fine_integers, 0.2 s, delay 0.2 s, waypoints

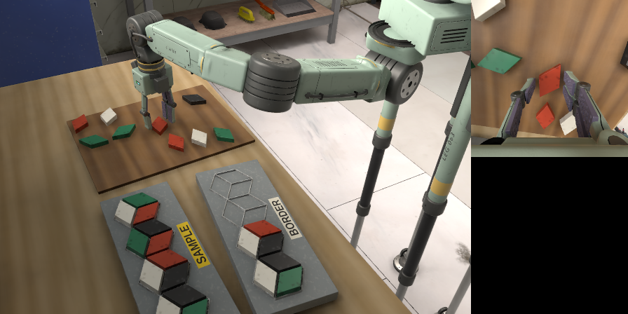R 757 -174 39, 0 0 -100, -89 -46 0, 50. Camera 785 835 712, -17 -76 -63, -97 23 0
75674,-17401,3873,26819,-16337,31,5014

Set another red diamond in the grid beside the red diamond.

75675,-17404,3447,26818,-16339,36,5011
